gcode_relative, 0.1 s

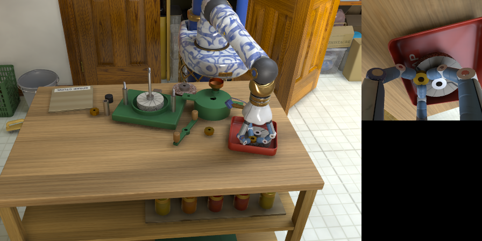R 692 35 25, 0 0 -100, -51 86 0, 23, tips 0 -20 132, 16 9 132, -17 10 132. Base. Camera 1572 -287 761, -80 8 -59, 9 100 2

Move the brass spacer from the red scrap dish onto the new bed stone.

G91 G1 X0.0 Y0.0 Z0.0 A0.0 B0.0 C0.0 S7.8
